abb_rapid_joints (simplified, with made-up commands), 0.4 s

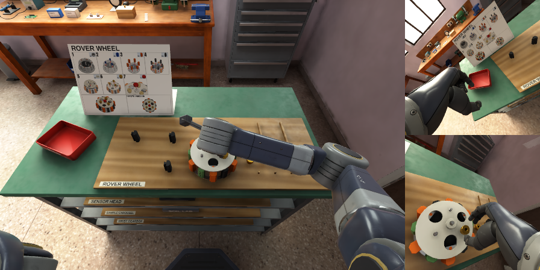R joints 19 59 -83 106 23 -115 101, 449 -74 124, 1 0 -100, 84 -54 1, 37, tips 15 21 124, 24 73 126, 6 73 125, -10 40 66, -22 39 60. L joints 94 69 -41 99 77 -102 -10, 357 500 303, 0 0 -100, -100 0 0, 25, tips 15 -19 125, 15 -75 126, 6 -44 75, -10 -40 66, -21 -39 59. Torso joints 604. Base. Head 0 52. Camera 108 2 638, 61 0 -79, 0 -100 0
T_ROB_R: MoveAbsJ [19.4,59.3,-82.9,106.1,23.5,-115.5,100.7], v10, fine, tool0;
T_ROB_R: g_MoveTo 37.4;
T_ROB_R: Set_thumb [14.8,20.8,124.2];
T_ROB_R: Set_index [24.2,73.3,125.6];
T_ROB_R: Set_middle [6.4,73.1,125.3];
T_ROB_R: Set_ring [-9.8,40.3,66.2];
T_ROB_R: Set_little [-21.5,38.8,59.7];
T_ROB_L: MoveAbsJ [93.5,68.7,-41.2,98.7,76.7,-102.2,-9.9], v10, fine, tool0;
T_ROB_L: g_MoveTo 25.2;
T_ROB_L: Set_thumb [15.3,-19.0,124.7];
T_ROB_L: Set_index [15.2,-74.9,125.6];
T_ROB_L: Set_middle [6.2,-43.6,74.6];
T_ROB_L: Set_ring [-10.3,-40.1,66.2];
T_ROB_L: Set_little [-21.2,-39.1,59.4];
Set_torso [603.8];
Set_base [0.0,0.0,0.0];
Set_head [0.1,52.0];

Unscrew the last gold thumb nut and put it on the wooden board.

T_ROB_R: MoveAbsJ [20.0,58.0,-84.3,105.4,22.2,-114.0,100.8], v40, fine, tool0;
T_ROB_R: g_MoveTo 30.9;
T_ROB_R: Set_thumb [15.3,27.4,123.7];
T_ROB_R: Set_index [23.2,69.1,125.1];
T_ROB_R: Set_middle [6.4,69.9,124.8];
T_ROB_R: Set_ring [-9.8,40.4,66.0];
T_ROB_R: Set_little [-21.4,39.7,59.3];
T_ROB_L: g_MoveTo 25.3;
T_ROB_L: Set_thumb [15.2,-19.1,124.7];
T_ROB_L: Set_index [15.1,-75.0,125.7];
T_ROB_L: Set_middle [6.3,-43.7,74.9];
T_ROB_L: Set_ring [-10.4,-40.2,66.4];
T_ROB_L: Set_little [-20.9,-39.1,59.2];
Set_base [0.1,0.0,0.0];
Set_head [0.2,52.0];
